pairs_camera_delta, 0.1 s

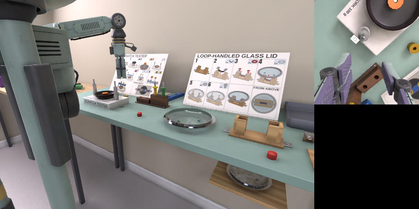R -184 -158 838, 2 95 31, -18 -30 94, 44. Base. Camera 274, -2 -95 -31

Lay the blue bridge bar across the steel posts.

position x=+52 y=+0 z=+18 rotation rx=-0.1 ry=-6.2 rz=-2.0 grip=+2 | base forward=+0 left=+0 turn_left=+0.0
